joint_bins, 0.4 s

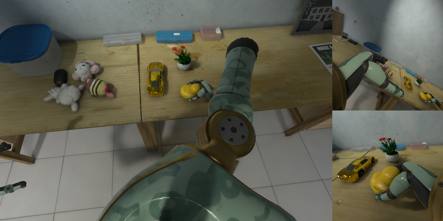R joints 96 71 -21 98 118 -75 -114, 264 -427 791, 64 43 -64, 55 -83 0, 63, tips 12 3 105, 18 78 105, 3 79 105. L joints 141 59 11 117 54 -35 -66, 379 105 1037, -17 -95 -26, -98 18 -3, 81, tips 12 11 103, 17 -89 104, 4 -89 105. Torso joints 677. Camera 94 -52 1398, 28 -36 -89, -78 -63 0

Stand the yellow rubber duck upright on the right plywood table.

109 137 152 117 123 135 128 152 128 128 128 128 128 128 128 128 128 128 128 129 128 128 128 128 255 128 128 128 128 128 128 128 128 128 128
